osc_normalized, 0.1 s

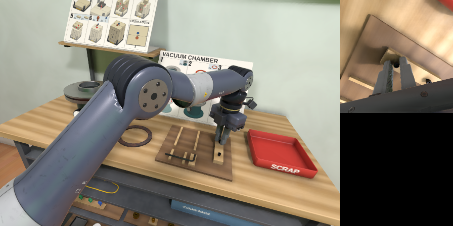R 459 -468 38, -1 1 -100, -82 -57 1, 15. Base. Camera -45 -267 405, 88 -2 -48, 2 -100 8

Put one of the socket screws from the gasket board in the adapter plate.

[0.004, 0.002, 0.001, 0.000, 0.000, 0.000, 1.00, 0.000, 0.000, 0.000]
